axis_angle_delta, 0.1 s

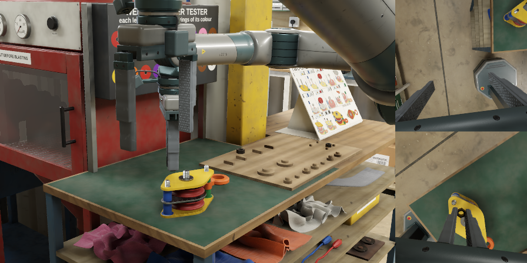R 602 142 121, 0 -1 -100, 71 -70 0, 18. L 408 419 282, 0 0 -100, 0 -100 0, 128. Base. Camera -68 985 474, 56 -79 -25, -81 -58 2

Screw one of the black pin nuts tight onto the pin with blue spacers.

right position: -0.3 2.6 0.0; rotation: 0.12 -0.12 0.99 2.4; gripper: 1.0
left position: 0.0 0.0 0.0; rotation: 0.45 -0.89 -0.08 0.1
base: 0.0 0.0 0.0
